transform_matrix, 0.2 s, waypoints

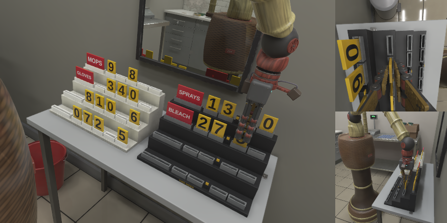R 733 -186 909, 1 1 -100, -96 -27 -1, 14. Base. Camera 131 -399 1272, 65 58 -49, 71 -69 13
matrix: 0.265 -0.964 0.007 0.733 -0.964 -0.265 0.012 -0.186 -0.009 -0.010 -1.000 0.909; gripper: 0.014
base: 0.000 0.000 0.000

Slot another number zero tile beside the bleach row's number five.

matrix: 0.266 -0.964 0.009 0.733 -0.964 -0.266 0.011 -0.186 -0.008 -0.011 -1.000 0.910; gripper: 0.020
